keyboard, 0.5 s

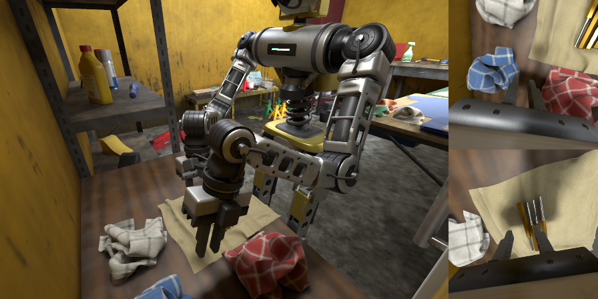R -77 392 471, -2 99 -15, 84 9 54, 42. L -37 344 269, -22 96 -18, 81 28 52, 20. Base. Camera 1269, -1 46 89, 100 2 0

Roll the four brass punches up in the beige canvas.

R> a86 f6 w13 k3 l3 x23 L> a24 f45 w27 i7 l7
